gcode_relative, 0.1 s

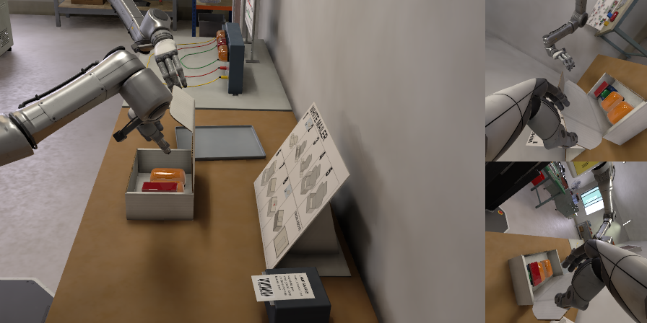R 604 -231 250, 36 36 -86, -52 85 14, 54, tips 13 16 134, 25 86 135, 7 86 135, -11 86 131. L 630 129 253, 40 -33 -85, 0 93 -36, 56, tips 13 -15 134, 25 -86 135, 6 -87 135, -12 -87 132. Base. Camera 694 -1351 779, 9 89 -46, 100 -7 5

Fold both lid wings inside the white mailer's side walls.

T1 G91 G1 X5.5 Y-0.4 Z1.4 A-0.1 B-1.1 C1.4 S55.6
T1 M100 (ring) 0.0 1.0 0.0
T2 G91 G1 X3.8 Y0.3 Z-1.6 A1.0 B-1.7 C-3.5 S55.9
